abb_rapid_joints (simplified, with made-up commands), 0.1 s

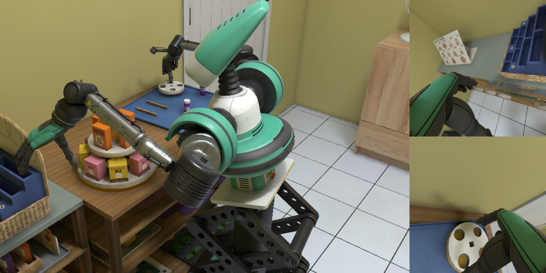R joints 100 62 -88 59 63 -62 49, 649 -572 857, 0 0 -100, 72 -70 -1, 96, tips 15 -11 123, 23 100 126, 7 105 125, -10 40 66, -21 39 60. L joints 73 123 -31 121 95 -82 44, 360 490 1088, -1 0 -100, -81 -59 1, 96, tips 15 12 123, 21 -106 124, 4 -106 125, -13 -107 122, -28 -104 102. Torso joints 165. Base. Camera -412 1175 1753, 38 -77 -52, -89 -45 2
T_ROB_R: MoveAbsJ [99.7,62.0,-88.2,59.2,62.6,-61.7,48.7], v10, fine, tool0;
T_ROB_R: g_MoveTo 96.0;
T_ROB_R: Set_thumb [15.3,-11.3,123.1];
T_ROB_R: Set_index [23.4,100.4,126.0];
T_ROB_R: Set_middle [6.6,105.4,125.5];
T_ROB_R: Set_ring [-9.8,39.8,66.0];
T_ROB_R: Set_little [-21.0,38.9,59.6];
T_ROB_L: MoveAbsJ [73.0,123.0,-31.4,120.5,95.3,-82.2,44.4], v10, fine, tool0;
T_ROB_L: g_MoveTo 96.0;
T_ROB_L: Set_thumb [15.1,12.0,123.1];
T_ROB_L: Set_index [21.1,-105.7,124.2];
T_ROB_L: Set_middle [4.0,-106.2,125.3];
T_ROB_L: Set_ring [-12.5,-106.9,121.5];
T_ROB_L: Set_little [-28.1,-104.4,102.2];
Set_torso [164.6];
Set_base [0.0,0.0,0.0];

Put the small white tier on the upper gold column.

T_ROB_R: MoveAbsJ [97.1,56.2,-87.8,45.7,63.2,-57.9,47.2], v600, fine, tool0;
T_ROB_R: Set_thumb [15.6,-10.9,123.4];
T_ROB_R: Set_index [23.7,104.6,124.2];
T_ROB_R: Set_middle [6.5,105.0,125.3];
T_ROB_R: Set_ring [-9.9,39.9,65.8];
T_ROB_R: Set_little [-20.8,38.8,59.7];
T_ROB_L: MoveAbsJ [72.9,122.9,-31.5,120.5,95.2,-82.2,44.4], v10, fine, tool0;
